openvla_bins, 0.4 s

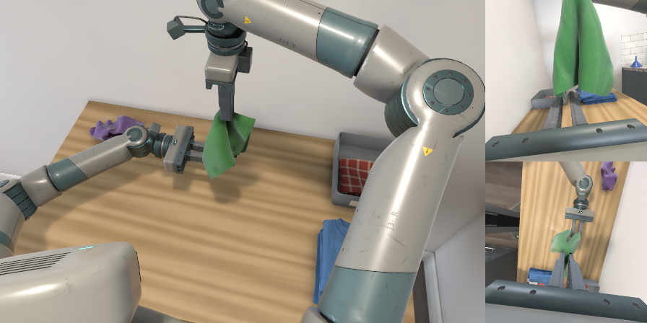R -33 -105 759, -2 58 81, 18 -80 57, 9. L -29 -11 961, 98 17 -7, -18 80 -58, 17. Base. Camera 961, 2 -58 -81

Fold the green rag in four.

128 128 128 128 128 128 10 128 128 128 128 128 128 9 128 128 128
